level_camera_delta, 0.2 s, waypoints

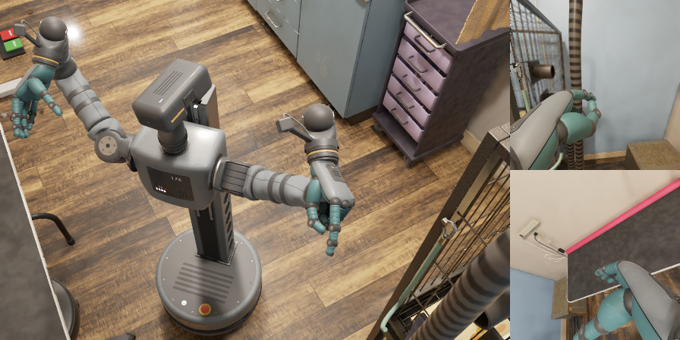R -506 925 770, 36 38 -85, -89 41 -19, 96, tips 15 -12 123, 21 106 124, 4 106 125, -13 107 122, -28 104 102. L 100 854 442, -37 67 -65, -60 37 71, 0, tips 33 -78 95, 29 -110 121, 5 -40 64, -10 -37 58, -22 -38 54. Camera 2242, 0 82 57, 100 0 0

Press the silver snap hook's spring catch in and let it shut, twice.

R500500500 L528492511498485491500t500500500i500499500m500500500r500500500l500500500
